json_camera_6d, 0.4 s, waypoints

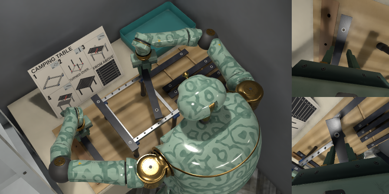R -5 -121 1596, 4 51 86, 97 -23 9, 33. L -295 183 1630, 3 49 87, 79 -55 28, 41. Base. Camera 1557, -3 -50 -86
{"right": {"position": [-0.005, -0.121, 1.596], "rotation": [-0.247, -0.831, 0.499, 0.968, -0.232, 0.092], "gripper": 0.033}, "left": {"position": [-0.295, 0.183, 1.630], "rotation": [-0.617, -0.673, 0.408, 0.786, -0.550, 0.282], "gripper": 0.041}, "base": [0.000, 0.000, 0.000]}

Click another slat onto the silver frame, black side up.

{"right": {"position": [-0.093, -0.043, 1.559], "rotation": [-0.505, -0.733, 0.455, 0.862, -0.452, 0.229], "gripper": 0.020}, "left": {"position": [-0.295, 0.183, 1.630], "rotation": [-0.617, -0.673, 0.407, 0.786, -0.550, 0.282], "gripper": 0.041}, "base": [0.000, 0.000, 0.000]}
